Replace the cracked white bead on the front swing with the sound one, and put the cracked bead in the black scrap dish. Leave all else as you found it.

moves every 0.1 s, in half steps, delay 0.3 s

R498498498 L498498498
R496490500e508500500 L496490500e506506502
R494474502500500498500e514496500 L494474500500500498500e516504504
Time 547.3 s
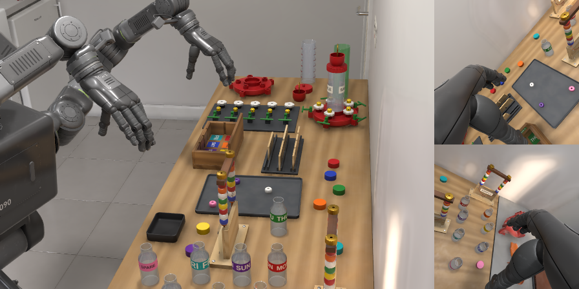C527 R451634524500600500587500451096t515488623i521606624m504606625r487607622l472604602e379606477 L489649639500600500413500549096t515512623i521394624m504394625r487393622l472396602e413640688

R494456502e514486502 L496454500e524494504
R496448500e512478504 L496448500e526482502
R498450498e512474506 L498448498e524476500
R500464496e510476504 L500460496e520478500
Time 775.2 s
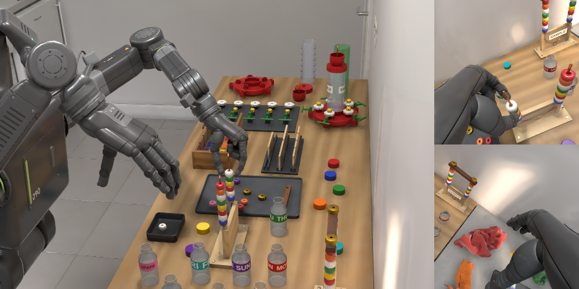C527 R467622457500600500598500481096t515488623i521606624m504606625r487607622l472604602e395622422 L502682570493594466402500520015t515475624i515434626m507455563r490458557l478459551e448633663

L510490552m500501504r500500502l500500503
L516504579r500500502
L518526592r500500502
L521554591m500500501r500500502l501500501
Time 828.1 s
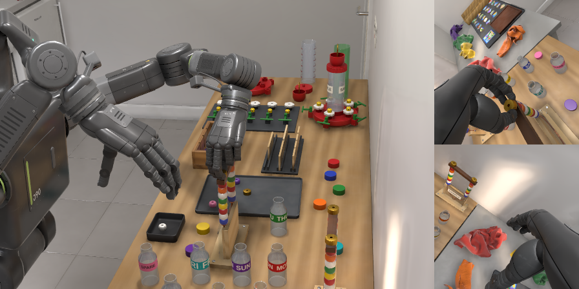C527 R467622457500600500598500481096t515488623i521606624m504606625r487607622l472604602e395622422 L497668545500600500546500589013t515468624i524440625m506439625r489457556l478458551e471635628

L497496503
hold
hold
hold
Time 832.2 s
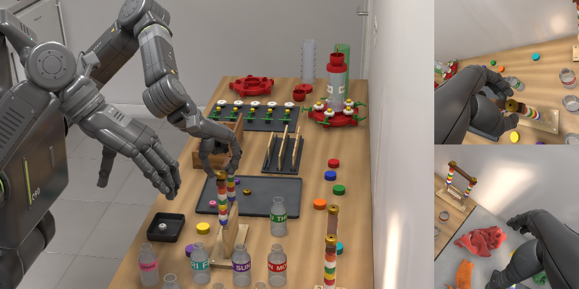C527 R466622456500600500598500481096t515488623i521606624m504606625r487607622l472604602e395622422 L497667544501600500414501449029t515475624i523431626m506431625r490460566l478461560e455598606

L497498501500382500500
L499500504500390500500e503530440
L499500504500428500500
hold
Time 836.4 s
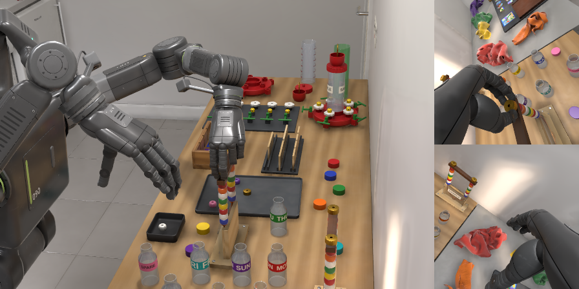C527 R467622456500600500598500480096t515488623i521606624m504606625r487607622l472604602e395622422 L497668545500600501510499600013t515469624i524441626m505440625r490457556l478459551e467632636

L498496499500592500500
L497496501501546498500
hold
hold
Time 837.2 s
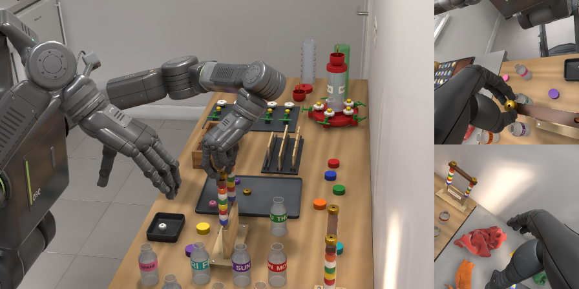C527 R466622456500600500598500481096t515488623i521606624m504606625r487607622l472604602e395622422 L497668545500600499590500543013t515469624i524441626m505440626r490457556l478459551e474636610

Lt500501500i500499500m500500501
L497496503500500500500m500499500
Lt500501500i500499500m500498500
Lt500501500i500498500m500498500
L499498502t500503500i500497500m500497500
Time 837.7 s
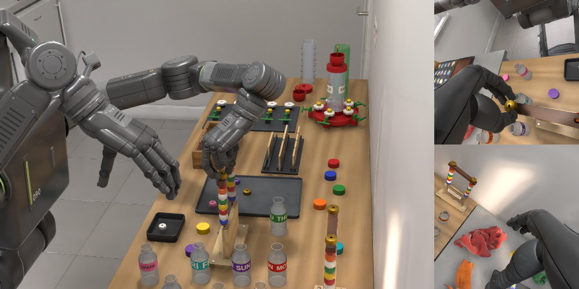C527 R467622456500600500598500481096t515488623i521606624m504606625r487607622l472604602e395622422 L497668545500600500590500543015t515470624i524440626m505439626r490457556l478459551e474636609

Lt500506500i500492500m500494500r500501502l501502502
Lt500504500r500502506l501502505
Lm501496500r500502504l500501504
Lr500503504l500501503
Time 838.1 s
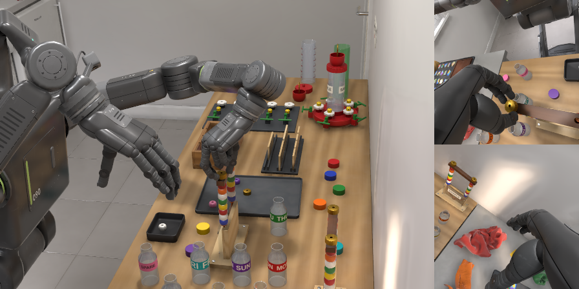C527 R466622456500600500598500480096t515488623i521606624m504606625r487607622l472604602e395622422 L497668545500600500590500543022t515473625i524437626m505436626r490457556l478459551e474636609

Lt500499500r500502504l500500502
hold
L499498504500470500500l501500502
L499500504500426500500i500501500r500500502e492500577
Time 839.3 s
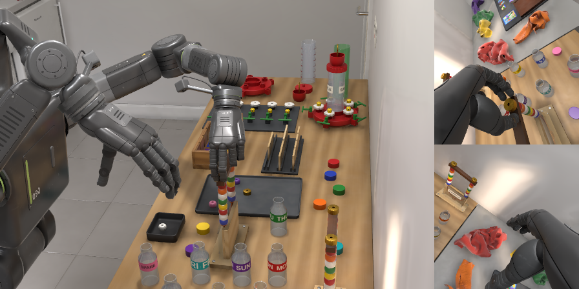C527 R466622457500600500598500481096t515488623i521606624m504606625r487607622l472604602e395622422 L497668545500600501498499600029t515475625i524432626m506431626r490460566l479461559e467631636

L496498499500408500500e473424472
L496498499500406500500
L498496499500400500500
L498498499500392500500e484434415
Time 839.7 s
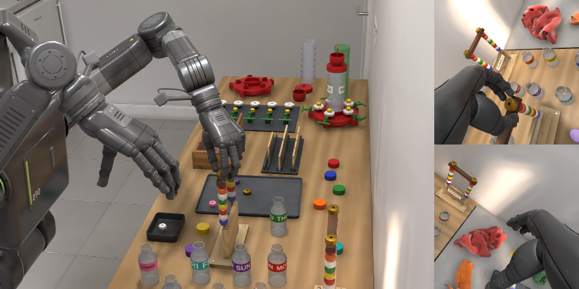C527 R467622456500600500598500481096t515488623i521606624m504606625r487607622l472604602e395622422 L497668545500600500437500578029t515475625i524432626m506431626r490460566l479461560e459618640

L498496499501386498500
L500498500501382498500e486450382
L499496502500380500500
L497498501500380500500e518512392
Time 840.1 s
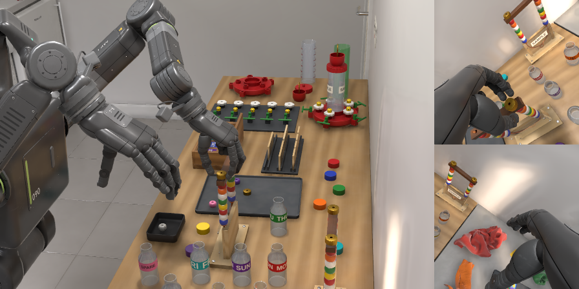C527 R467622456500600500598500480096t515488623i521606624m504606625r487607622l472604602e395622422 L497668545499600500402499517029t515475625i524432626m506431626r490460566l479461560e456603628

L496500501499380502500
L497502501499380502500
L499498502499380502500
L497498501499382502500
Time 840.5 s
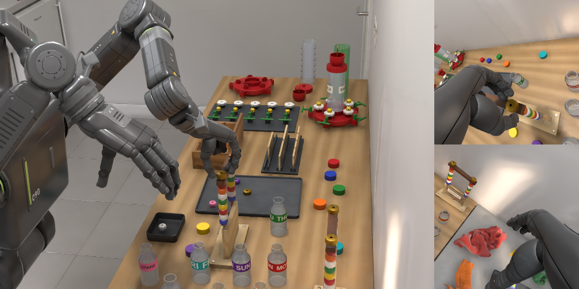C527 R466622456500600500598500480096t515488623i521606624m504606625r487607622l472604602e395622422 L497668544501600500420501439029t515475625i524432626m506431626r490460566l479461560e455598605

L497498501500382500500
L497500501502394501500e500528437
L499500504502434501500
L499496502500474500500
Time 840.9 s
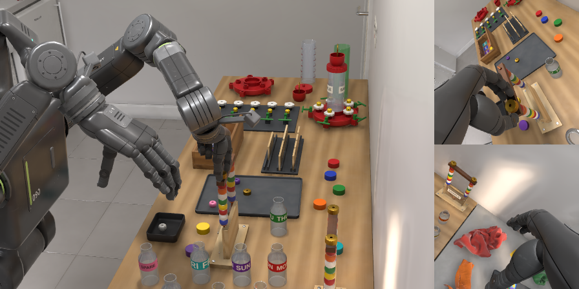C527 R467622456500600500598500481096t515488623i521606624m504606625r487607622l472604602e395622423 L497668544500600499482499402029t515475625i524432626m506431626r490460566l479461560e459605589

L497498503
hold
hold
hold
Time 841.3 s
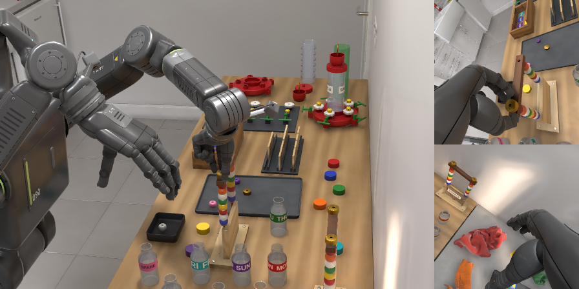C527 R466622456500600500598500481096t515488623i521606624m504606625r487607622l472604602e395622423 L497668544500600500533501406029t515475625i524432626m506431626r490460566l479461560e459609581

hold
L499500504
hold
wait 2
L499498502t500496500i500505500m500505500
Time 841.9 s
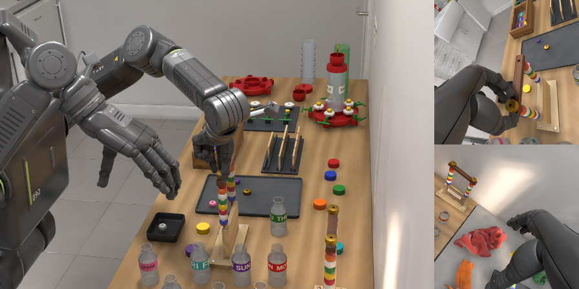C527 R467622456500600500598500481096t515488623i521606624m504606625r487607622l472604602e395622423 L497668544500600500532500405029t515475625i524432626m506431626r490460566l479461560e459609581

L500498500t500494500i500507500m500506500
Li500507500m500506500
Lt500495500i500507499m500507499
Lt500495499i500503499m500506499
Lt500497499i499504499m500502499
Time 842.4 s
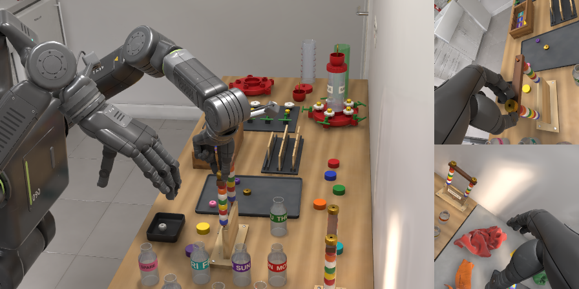C527 R466622456500600500598500481096t515488623i521606624m504606625r487607622l472604602e395622423 L497668544500600500532500405024t515473625i524434626m506433626r490460566l479461560e460609581

Lt501490497i499506498m500504498r500500498l500500499
Lt501487496i498508498m500506497r500500497l501500497
hold
L497498501498508499500r500500497l501499497
L497498503498546499500r500500497e503490524
L497496503498588499500t502488497l500500498
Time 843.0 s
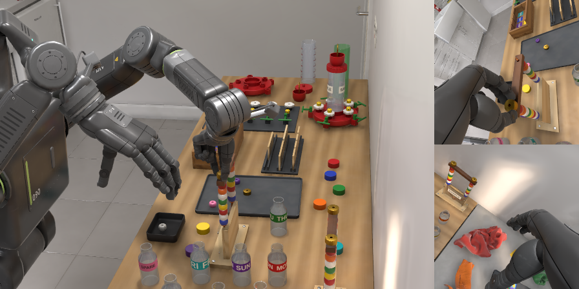C527 R467622456500600500598500481096t515488623i521606624m504606625r487607622l472604602e395622423 L497668544500600500532500405015t515469624i524440626m506438626r490460565l479461559e460609581

L497496503500612500500r500500497l500500498
L497496503500616500500t501486496i499509497m499506498l500500498
L497498503500620500500t500484495m499507497r500500497l500499498
L497498503498618499500t500482494i498510496l500499498
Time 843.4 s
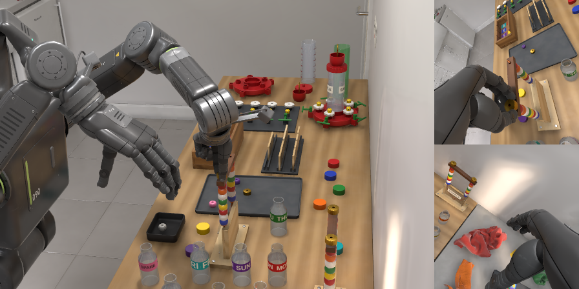C527 R467622456500600500598500481096t515488623i521606624m504606625r487607622l472604602e395622422 L497668544500600500512500401014t515469624i524440626m507439625r491460561l479460555e460607585

L497496503498618499500m500507497r499499498
L499496504500616500500l500499499
L499496504500618500500l500499499
L497498503500618500500t501485495i499509497m500506497r500499499e503538614
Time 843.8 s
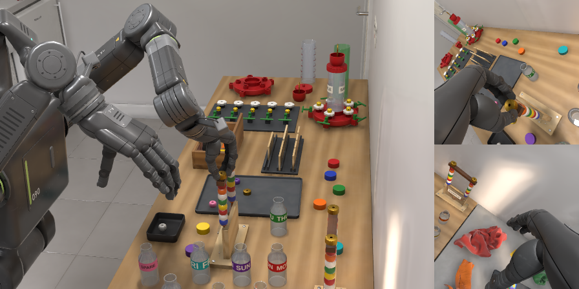C527 R466622456500600500598500481096t515488623i521606624m504606625r487607622l472604602e395622422 L497668544500600500434500424014t516468624i524440626m506440625r491460558l479460553e459602602

L496498505500616500500t501484495m500507497
L497498503500614500500t501483494i498510497r500498499
L499496504498604499500e504560571
L501496504497598501500
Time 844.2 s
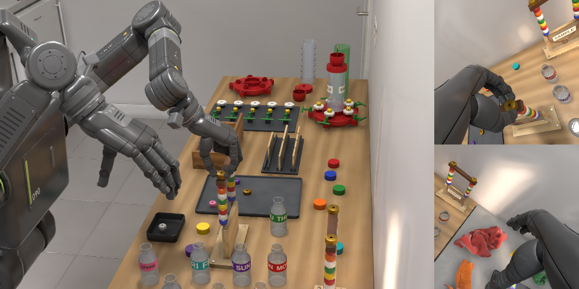C527 R467622456500600500598500481096t515488623i521606624m504606625r487607622l472604602e395622422 L497668544499600500400499507014t515468624i524440626m506439625r490459557l478458551e459607624

L501498504500592500500e510548528
L499498502500594500500t500485495i499509497
L497498501500596500500t500483495i499510497
L499498502500600500500
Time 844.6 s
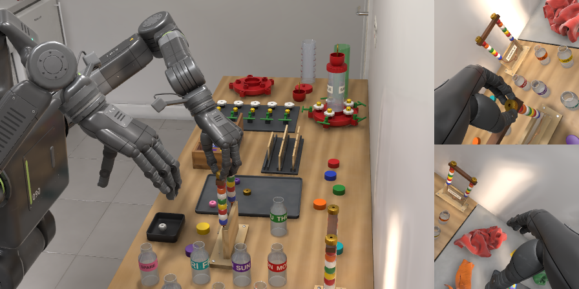C527 R467622456500600500598500480096t515488623i521606624m504606625r487607622l472604602e395622422 L497668545500600500431499573014t515468624i524440626m506439625r490457556l478458551e460618639

L499498502500606500500e538548449
L499498502500612500500
L498498499500616500500e537526407
L498498499500618500500
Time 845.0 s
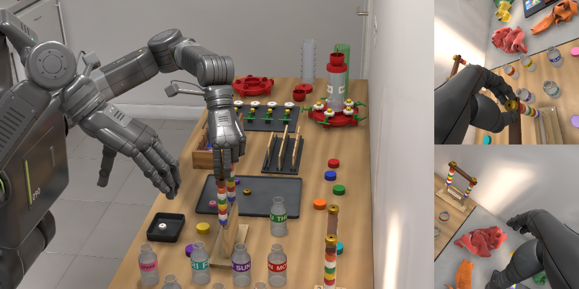C527 R467622456500600500598500480096t515488623i521606624m504606625r487607622l472604602e395622422 L497668545500600501491499600014t515468624i525440626m506439625r490457556l478458551e465630639

L497498501500620500500e522504381
L496498501500592500500
L496498501501546498500
hold
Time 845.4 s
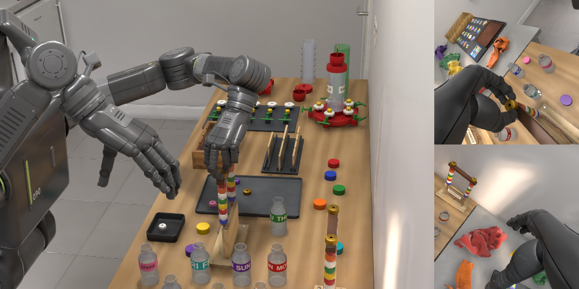C527 R467622456500600500598500481096t515488623i521606624m504606625r487607622l472604602e395622422 L497668545500600500556500583013t515468624i525440626m506439625r490457556l478458551e473636622

L498496506t501485495i498508497m500506497
Lt500488496i498507497m500505498
Lt500491497i498505498m500504498
Lt500497500i500502500m500501500
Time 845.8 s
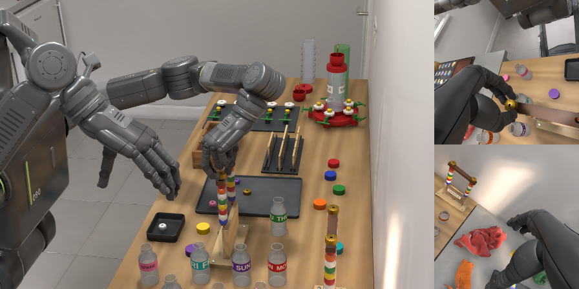C527 R467622456500600500598500480096t515488623i521606624m504606625r487607622l472604602e395622422 L497668545500600499590500543013t515468624i525440626m506439625r490457556l478458551e474636610

Lt500499500i501500500m500499500
Lt500501500i500499500m500499500
Li500498500m500498500
Lt500502500i500497500m500498500
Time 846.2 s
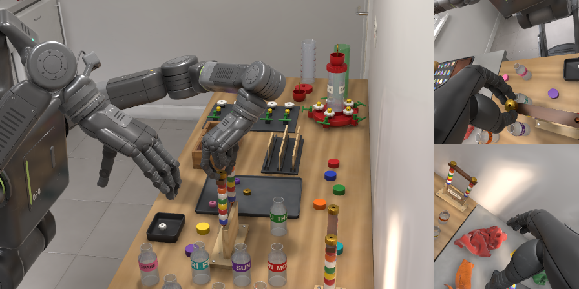C527 R467622456500600500598500481096t515488623i521606624m504606625r487607622l472604602e395622422 L497668545500600500590500543015t515469624i524440626m506439625r490457556l478458551e474636610

Lt500505500i500493500m500495500r500501501l500501501
Lt500506500i499493500m500494500r500503503l500500503
Lt500503500m500496500r500502506l500501503
Lr500501504l501503504
Lr500500503l501502505
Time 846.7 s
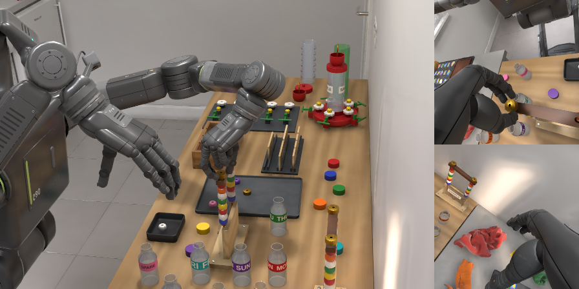C527 R466622456500600500598500480096t515488623i521606624m504606625r487607622l472604602e395622422 L497668545500600500590500543022t515472625i525436626m506435626r490458556l478458551e474636610

Lr500500502l500500503
L499498502500492500500r500500502l500499503
L499498502500454500500r500500502l500500502
L499498504500410500500r500500502e487496592
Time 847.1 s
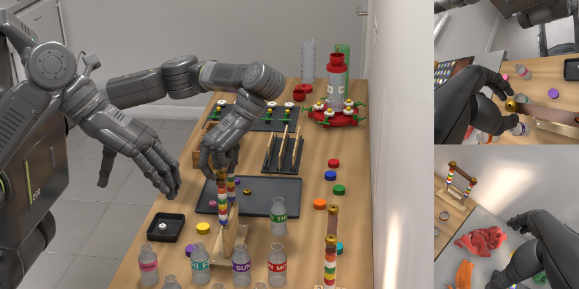C527 R467622456500600500598500481096t515488623i521606624m504606625r487607622l472604602e395622422 L497668545500600500590500543030t515476625i524431626m506431626r490460562l479461556e474636610

L498498508500386500500r500500502
L496496507498382499500r500500502
Re498502499 L495498503498382499500e463470595
L496498499498386499500e458448570
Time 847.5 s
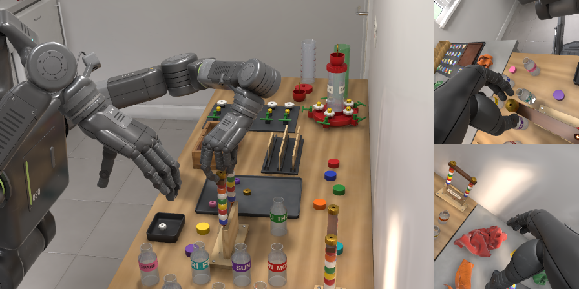C527 R467622456500600500598500481096t515488623i521606624m504606625r487607622l472604602e395622422 L497668544500600501573499569029t515475625i524431626m506431626r490460564l478461559e473636618

L498496499498394499500e456434551
L497496501498402499500
L497496501498408499500
L497498501498408499500e469426486
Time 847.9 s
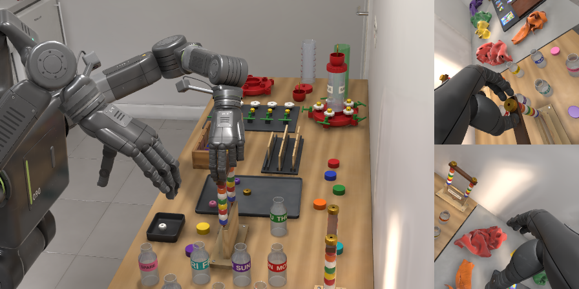C527 R466622457500600500598500480096t515488623i521606624m504606625r487607622l472604602e395622422 L497668545500600501500499600029t515475625i524431626m506431626r490460566l478461559e466630637

L497498501500408500500
L496498501500402500500
L496498499500396500500
L498496499500390500500e486436407
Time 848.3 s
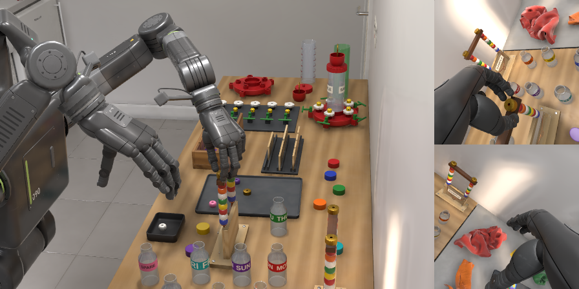C527 R467622456500600500598500480096t515488623i521606624m504606625r487607622l472604602e395622422 L497668545500600500439499579029t515475625i524431626m506431626r490460566l478461559e459616639

L500496500500384500500
L500496500501382498500e488456381
L498498499501380498500e506490384
L498498499500382500500e521520397
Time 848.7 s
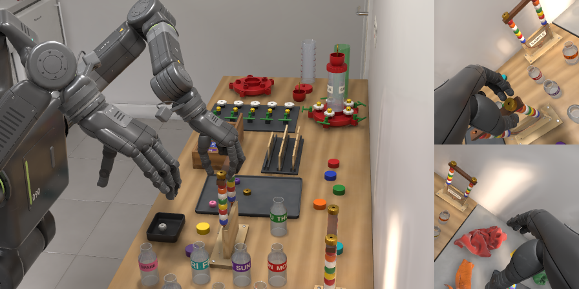C527 R467622456500600500598500481096t515488623i521606624m504606625r487607622l472604602e395622422 L496668545499600500402499519029t515475625i524431626m506431626r490460566l478461559e456602626

L497502501499382502500
L497500501499380502500
L497500501499380502500
L497500501500382500500
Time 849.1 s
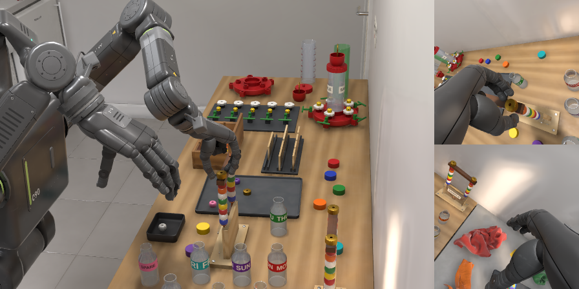C527 R466622456500600500598500480096t515488623i521606624m504606625r487607622l472604602e395622422 L497668545501600500419500441029t515475625i524431626m506431626r490460566l478461559e456599604

L499500504500382500500e510538438
L499498504500408500500e500520449
L499496502500452500500
L497498503500486500500
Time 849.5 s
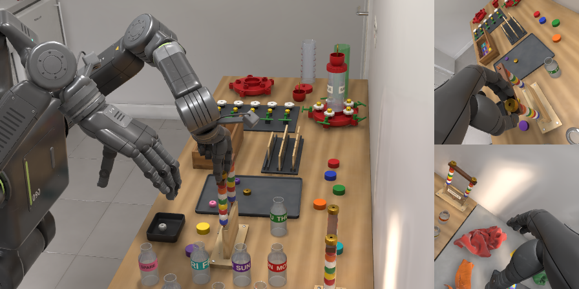C527 R467622456500600500598500481096t515488623i521606624m504606625r487607622l472604602e395622423 L497668544500600499480499402029t515475625i524431626m506431626r490460566l478461559e460606588

L497500503
hold
Lt500496500i500505500m500503500
L499498502t500494500i500507500m500506500
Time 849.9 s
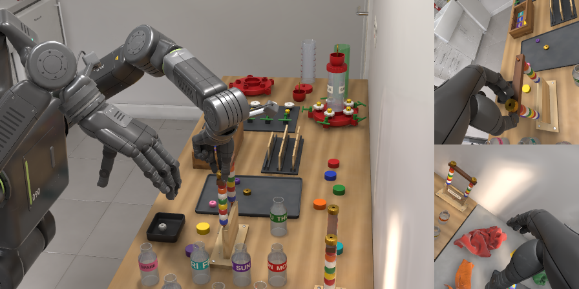C527 R467622456500600500598500481096t515488623i521606624m504606625r487607622l472604602e395622422 L497668544500600500532500405029t515475625i524431626m506431626r490460566l478461559e460609581

L499498502t500494500i500508500
Lt500494500i500508500m500506500
Lt500495500i499508500m500506500
Lt500499500i499502499m500506500
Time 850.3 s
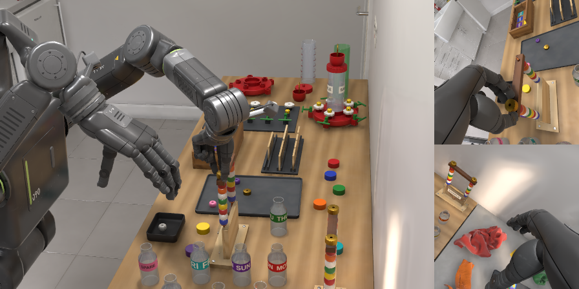C527 R467622456500600500598500481096t515488623i521606624m504606625r487607622l472604602e395622422 L497668544500600500532500405021t515471625i524436626m506435626r490460566l478461559e460609582

Lt501492497i499506497m500503498r500500499
Lt502484495i499508497m499504497r500500497l501500497
L499498502500508500500
L497498503500546500500r500500497e503494522
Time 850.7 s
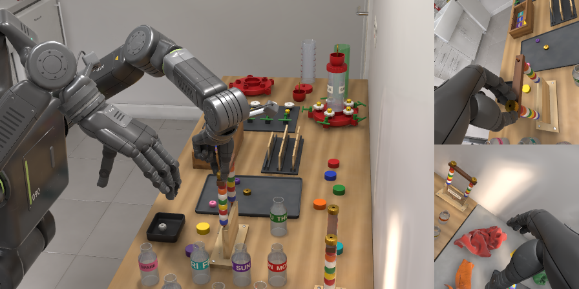C527 R466622456500600500598500481096t515488623i521606624m504606625r487607622l472604602e395622422 L497668545500600500532500405016t515471626i524440627m507440626r490460566l478461559e460609581

L497498503498590499500i498508497m500505498r500500497l501500498
L497496503498612499500t501487496r500500497l501500498
L497496503500618500500t501485495i498509497r500500497l500500498
L497498503500618500500t501483495i498510497m500506497r500500497l500500498
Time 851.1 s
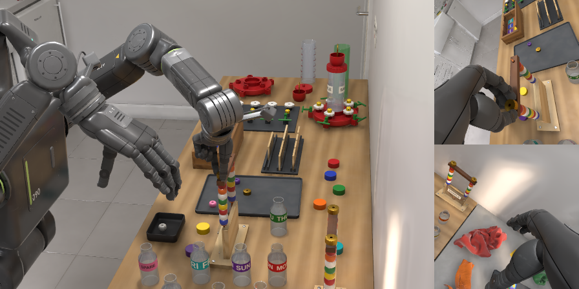C527 R467622456500600500598500481096t515488623i521606624m504606625r487607622l472604602e395622422 L497668544500600500512500401014t515469625i525440626m506440625r490460563l479461557e460608583

L499496504500618500500t502482494m500507497l500500498
L499496504500618500500i497511496r500499498l500499498
L497498503500620500500t502482494
L497498503500620500500r500499498l500499499e503526613
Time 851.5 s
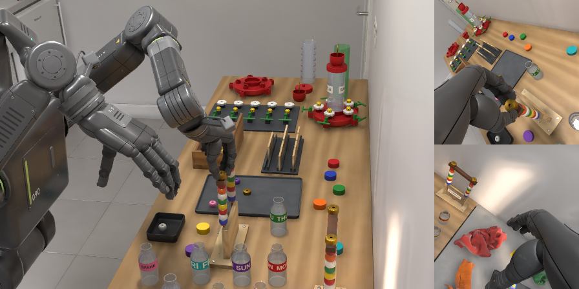C527 R466622456500600500598500481096t515488623i521606624m504606625r487607622l472604602e395622422 L497668545500600500435500424013t515468624i525440626m506440625r490460559l479461554e459603597

L497498503500618500500
L497498503500616500500e501550606
L499498504500614500500r499498499l500499499
L499496504499606502500
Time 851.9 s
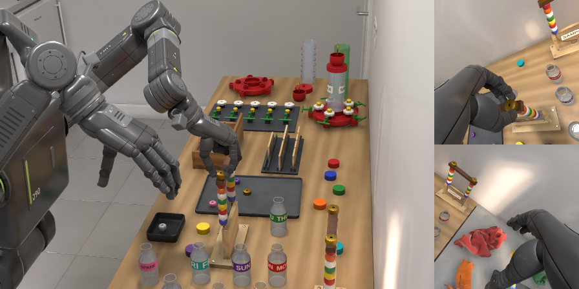C527 R467622456500600500598500481096t515488623i521606624m504606625r487607622l472604602e395622422 L497668545500600500400500497013t515468624i524440626m506440625r490459557l479460552e460605619

L501498504499600502500
L501498503499594502500e510548526
L499498502498592499500
L499498502498592499500
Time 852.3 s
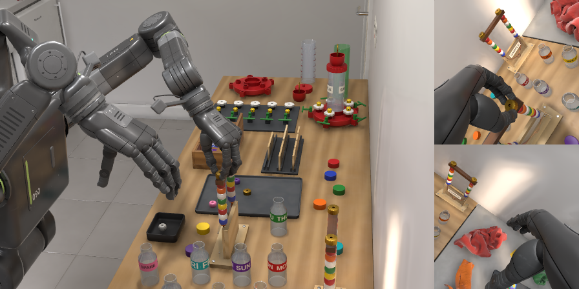C527 R467622456500600500598500480096t515488623i521606624m504606625r487607622l472604602e395622422 L497668545499600501427499568013t515468624i524440626m506440625r490458556l478459551e460616637

L499498502500598500500e531556474
L499498502500604500500
L497498501500610500500e538538428
L498498499500616500500
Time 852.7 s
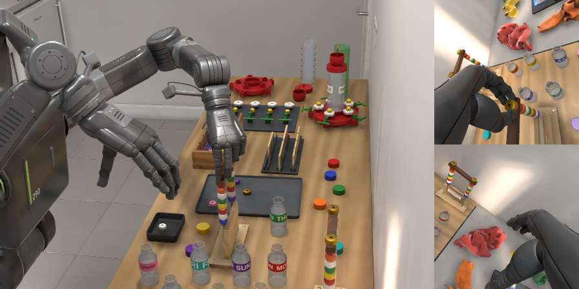C527 R466622456500600500598500481096t515488623i521606624m504606625r487607622l472604602e395622422 L497668545500600500483500599013t515468624i524440626m506440625r490457556l478458551e464627640

L498498499501620498500e532516388
L498498499501620498500
L497498501500592500500e513496401
L497498501502544501500
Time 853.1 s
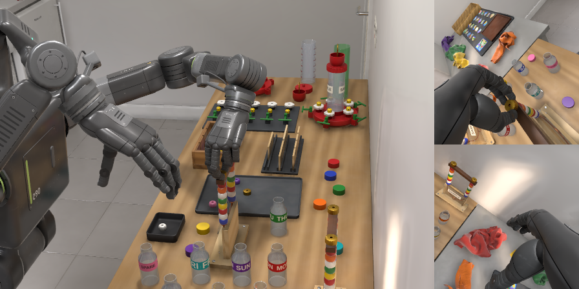C527 R467622457500600500598500481096t515488623i521606624m504606625r487607622l472604602e395622422 L497668545500600500548500588013t515468624i524440626m506440625r490457556l478458551e471636627

L499496504503512499500
hold
L499496504501500498500
Lt501486496i499508498m500505498
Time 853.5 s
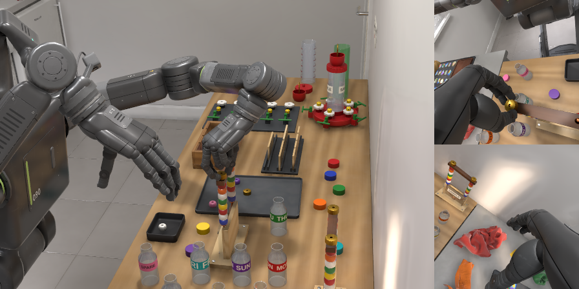C527 R467622456500600500598500480096t515488623i521606624m504606625r487607622l472604602e395622422 L497668545499600500590501544013t515468624i524440626m506440625r490457556l478458551e474636610

Lt500495499i500503499m500502499
L497498501t500501500i500499500m500499500
Lt500501500i499499500m500499500
Lt500501500i499498500m500498500
